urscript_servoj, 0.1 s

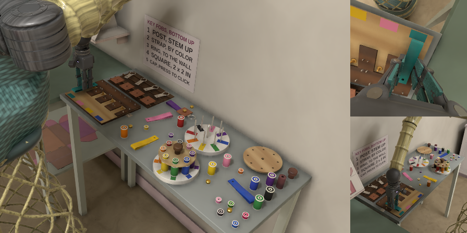R joints 99 -13 45 90 103 44 -79, 579 257 51, -1 -1 -100, 12 99 -1, 26. Torso joints 845. Base. Camera -363 -900 905, 68 46 -57, 60 -79 7
servoj([1.7214, -0.2228, 0.7880, 1.5728, 1.7894, 0.7732, -1.3776])
rq_move(195)
set_torso([0.845])
set_base([0.000, 0.000, 0.0000])

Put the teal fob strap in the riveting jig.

servoj([1.7141, -0.2257, 0.7832, 1.5678, 1.7837, 0.7695, -1.3754])
rq_move(197)
set_base([0.000, 0.000, -0.0004])
